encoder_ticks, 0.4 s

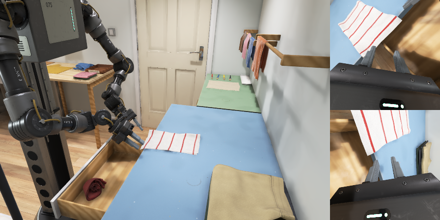R joints 20 19 -85 89 47 -52 -44, 477 -85 845, 76 9 -65, 65 -8 75, 32. L joints 31 21 -110 91 46 -48 4, 422 48 826, 71 -30 -63, -69 -47 -55, 48. Torso joints 926. Base. Camera 749 -877 1410, -17 89 -42, 98 19 0
2276,2267,1083,3066,2586,1460,1547,32,2396,2289,797,3078,2572,1505,2096,48,926,0,0,2048

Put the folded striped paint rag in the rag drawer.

2254,2226,1025,2982,2695,1589,1507,37,2392,2269,725,2981,2724,1589,1927,48,926,0,0,2048
